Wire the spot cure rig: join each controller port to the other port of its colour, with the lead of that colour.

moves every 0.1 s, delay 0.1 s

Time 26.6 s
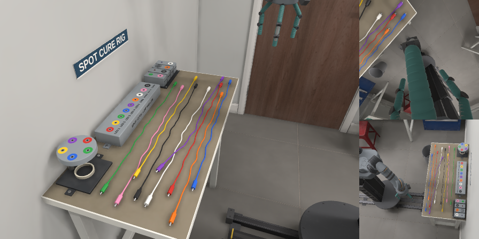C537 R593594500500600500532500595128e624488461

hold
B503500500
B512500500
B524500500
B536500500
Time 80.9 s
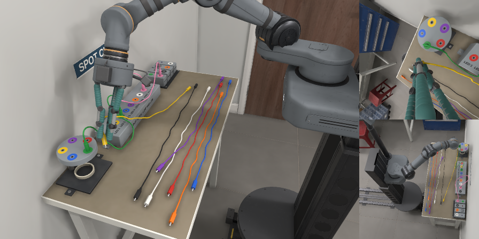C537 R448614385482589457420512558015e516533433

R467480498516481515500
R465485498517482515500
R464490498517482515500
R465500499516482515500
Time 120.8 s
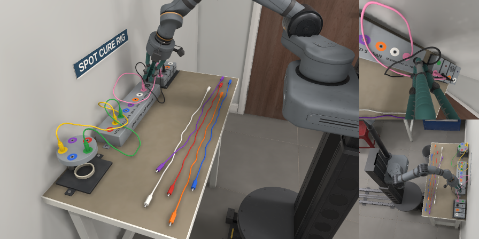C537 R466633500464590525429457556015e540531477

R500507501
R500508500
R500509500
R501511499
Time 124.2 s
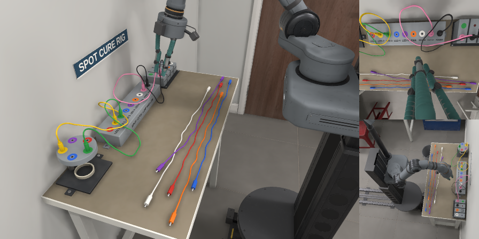C537 R484611469476597492465499594024e554513472

R515511434479520496500
R512516435479520496500
R510522436479519496500
R507527440479519496500
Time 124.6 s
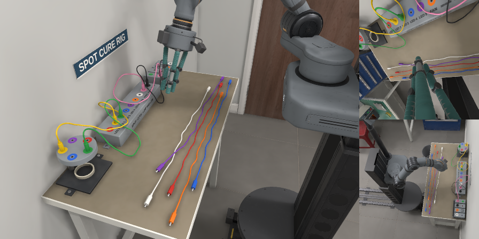C537 R490615441476593471494529596024e556513466

R505531443479520496500
R502533451480520496500
R500534460480520497500
R498532471481517498500
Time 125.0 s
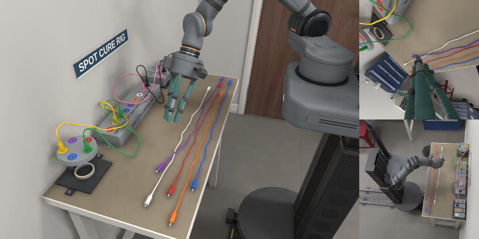C537 R492628416470583453523555580024e554524459

R496529482485513499500
R496521490491509499500
R498511495
R500504498498501500500
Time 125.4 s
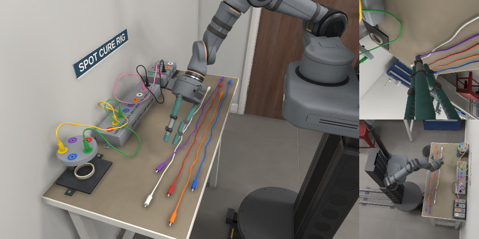C537 R491640407462573443540569561024e556540456

hold
hold
hold
hold
hold
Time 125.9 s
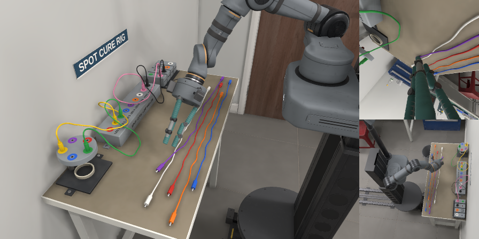C537 R491641407461572442540570559024e556542456

R497505491494500504500
R493510483488500508500e502533499
R491513479485500510500e496541499
R489515478485500511500e488542498
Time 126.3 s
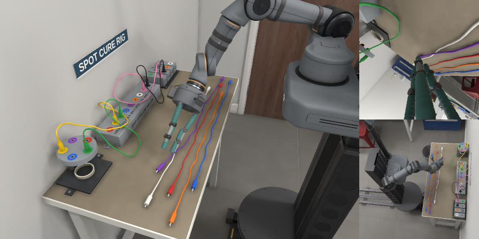C537 R489644402456562435535579551024e556549456

R490518481488500509500e487540496
R492518487492500506497e490533497
R496512493
R499509498
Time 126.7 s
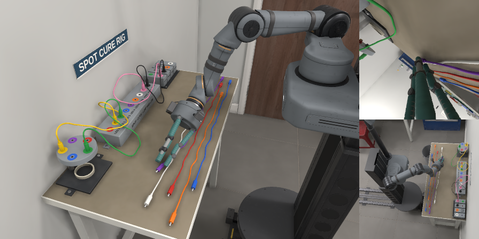C537 R486652394451546426526589539021e551565455

R499505500500500500492
R499505499500500500500
hold
hold
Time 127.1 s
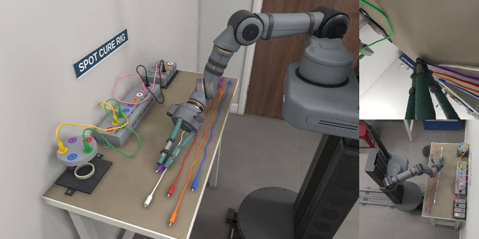C537 R486652394451545425525589537016e550567455

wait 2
R497503500501501500490
R497499501
R496495501501502501500
R494495502501504501500
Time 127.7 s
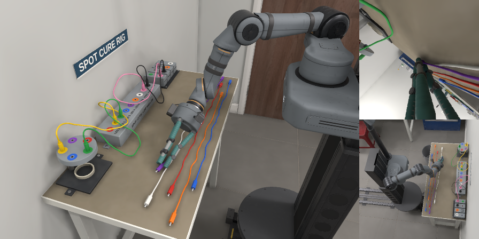C537 R486652394451545426526589537015e550567455

R494498504500506500500e500496496
R496502503500504500500e497498498
R498505502500502500510e497502499
R500504501500501500506e497502499
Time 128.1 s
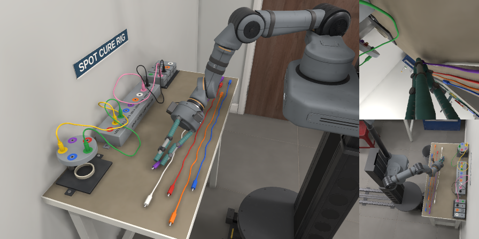C537 R483651395446545429527589536015e551565454

Re499500500
hold
R500502500
R499502499
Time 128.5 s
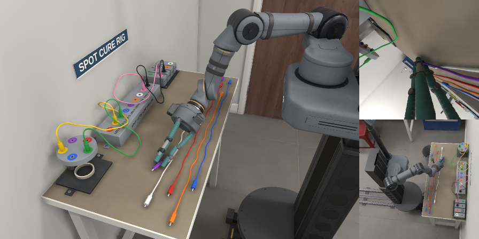C537 R484652396445546430528589536021e550566453

R500505500500500500492
R500504500
hold
hold
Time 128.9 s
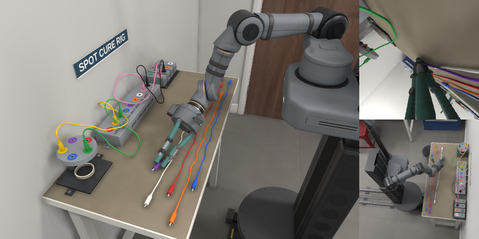C537 R484653395445545429527589536016e550567453

hold
R499503501501500500507
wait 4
R499496500508492504490
R498488500516484509500
